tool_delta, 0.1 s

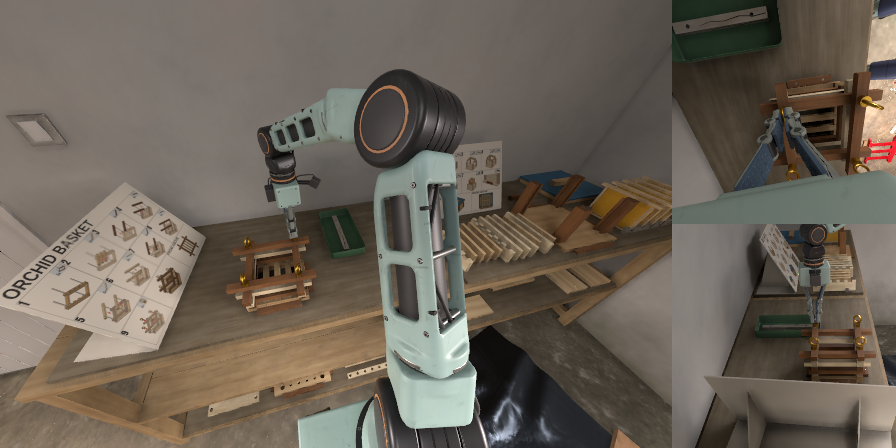R -136 461 519, 0 100 0, 36 0 -93, 5. Base. Camera 629, 0 64 77, 100 0 0

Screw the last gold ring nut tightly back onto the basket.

R502502503500500557495 B500500500
